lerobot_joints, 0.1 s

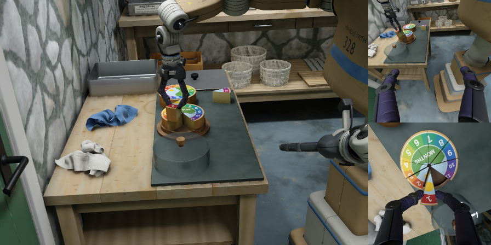R joints 94 20 -122 37 -74 27 -30, 513 -372 134, -1 0 -100, -76 65 0, 22, tips 0 -20 145, 0 18 146. L joints 39 63 -35 124 -62 26 140, 289 159 248, -7 -86 -51, -99 11 -4, 126, tips 0 75 146, 0 -74 147. Torso joints 556. Base. Camera 701 813 707, -16 -87 -47, -98 20 -4
{"right_j1.pos": 94.3, "right_j2.pos": 20.0, "right_j3.pos": -122.1, "right_j4.pos": 36.5, "right_j5.pos": -73.6, "right_j6.pos": 26.6, "right_j7.pos": -30.3, "right_grip.pos": 17, "right_thumb_x.pos": 0.0, "right_thumb_y.pos": -20.0, "right_thumb_z.pos": 145.4, "right_index_x.pos": 0.0, "right_index_y.pos": 18.3, "right_index_z.pos": 146.2, "left_j1.pos": 39.3, "left_j2.pos": 62.6, "left_j3.pos": -35.4, "left_j4.pos": 123.8, "left_j5.pos": -62.3, "left_j6.pos": 25.9, "left_j7.pos": 140.4, "left_grip.pos": 100, "left_thumb_x.pos": 0.0, "left_thumb_y.pos": 74.6, "left_thumb_z.pos": 146.0, "left_index_x.pos": 0.0, "left_index_y.pos": -74.1, "left_index_z.pos": 146.5, "t1.pos": 556.2, "forward.pos": 0.0, "left.pos": 0.0, "turn_left.pos": 0.0}

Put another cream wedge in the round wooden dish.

{"right_j1.pos": 94.2, "right_j2.pos": 21.8, "right_j3.pos": -119.8, "right_j4.pos": 39.7, "right_j5.pos": -73.0, "right_j6.pos": 23.5, "right_j7.pos": -29.4, "right_grip.pos": 6, "right_thumb_x.pos": 0.0, "right_thumb_y.pos": -12.2, "right_thumb_z.pos": 142.6, "right_index_x.pos": 0.0, "right_index_y.pos": 6.7, "right_index_z.pos": 142.4, "left_j1.pos": 39.3, "left_j2.pos": 62.6, "left_j3.pos": -35.4, "left_j4.pos": 123.7, "left_j5.pos": -62.4, "left_j6.pos": 25.9, "left_j7.pos": 140.3, "left_grip.pos": 100, "left_thumb_x.pos": 0.0, "left_thumb_y.pos": 74.6, "left_thumb_z.pos": 146.0, "left_index_x.pos": 0.0, "left_index_y.pos": -74.1, "left_index_z.pos": 146.5, "t1.pos": 556.2, "forward.pos": 0.1, "left.pos": 0.0, "turn_left.pos": 0.0}
